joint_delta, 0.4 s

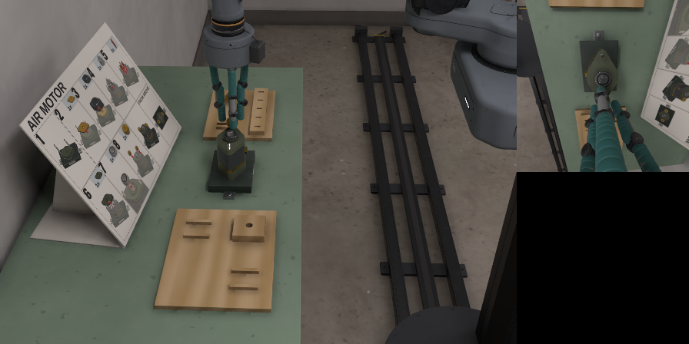R joints 24 -24 44 101 -10 40 -141, 592 -63 112, 1 0 -100, 75 66 0, 29. Torso joints 881. Base. Camera 457 1156 874, 5 -80 -60, -100 -5 -2

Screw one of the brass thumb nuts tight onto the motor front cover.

R501499500500501500493488
